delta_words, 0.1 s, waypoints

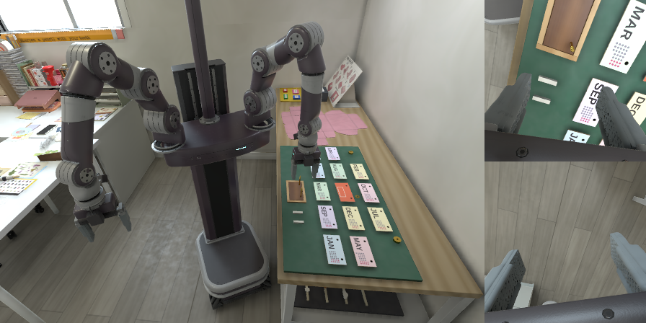R -426 587 476, 0 100 0, 94 0 33, 94. L 212 652 775, 0 100 0, 100 0 5, 72. Base. Camera 1621, -3 59 80, 100 5 0

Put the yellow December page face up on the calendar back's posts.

R right 1 tipaway 0 L left 2 down 39 away 49 cw 6 B500500499
